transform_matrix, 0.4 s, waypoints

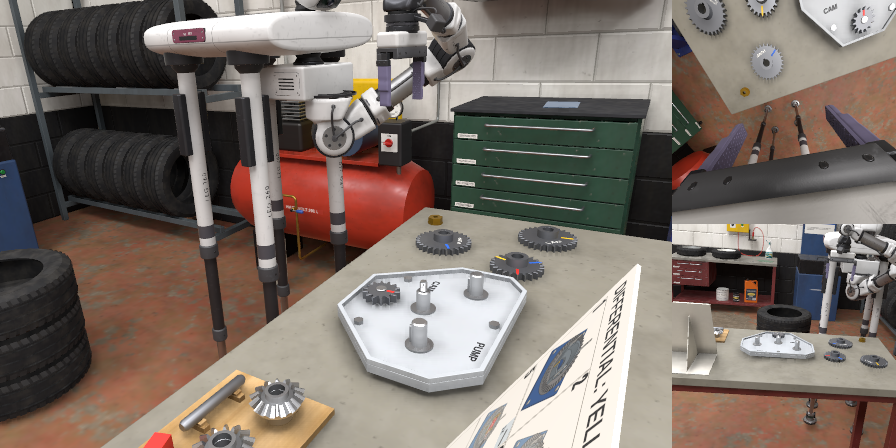R 534 -134 318, 0 0 -100, 0 -100 0, 110. Base. Camera 1075 -1012 429, -60 72 -34, 78 63 -4
matrix: 1.000 -0.001 0.000 0.534 -0.001 -1.000 -0.001 -0.134 0.000 0.001 -1.000 0.318; gripper: 0.110
base: 0.000 0.000 0.000

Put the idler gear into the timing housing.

matrix: 1.000 -0.001 0.000 0.534 -0.001 -1.000 0.000 -0.133 0.000 0.000 -1.000 0.318
base: 0.000 -0.061 0.095
